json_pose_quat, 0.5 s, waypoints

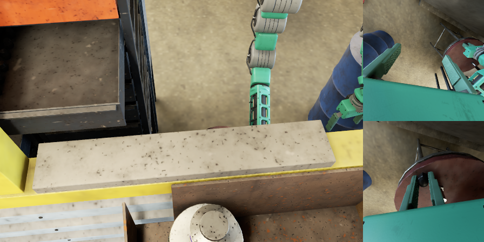R 324 -348 663, 3 0 -100, 33 -95 1, 23. L 328 -33 973, 0 0 -100, 0 -100 0, 104. Base. Camera 805 -781 2043, -51 13 -85, 26 97 -1
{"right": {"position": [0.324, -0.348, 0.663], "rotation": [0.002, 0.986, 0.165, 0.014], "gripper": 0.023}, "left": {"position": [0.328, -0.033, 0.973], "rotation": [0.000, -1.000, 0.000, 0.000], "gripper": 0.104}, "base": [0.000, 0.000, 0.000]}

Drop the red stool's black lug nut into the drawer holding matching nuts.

{"right": {"position": [0.325, -0.423, 0.837], "rotation": [0.037, 0.993, 0.109, 0.014], "gripper": 0.018}}
